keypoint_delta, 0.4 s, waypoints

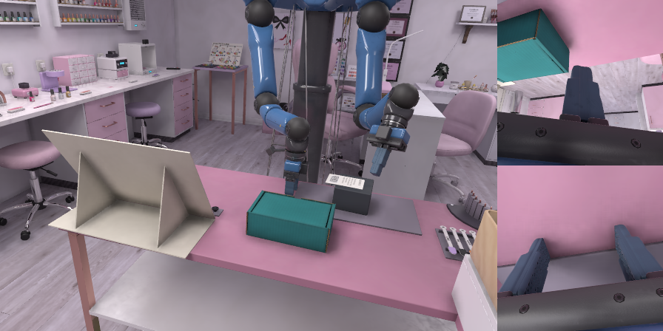R 166 533 1053, -1 100 0, 30 0 96, 76. L 360 364 862, -35 83 -44, 68 -10 -72, 0. Base. Camera 546, 1 39 92, 100 -4 0

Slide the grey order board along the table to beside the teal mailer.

R495485502511499500502500493 L501500499500501501500501501 B500500501
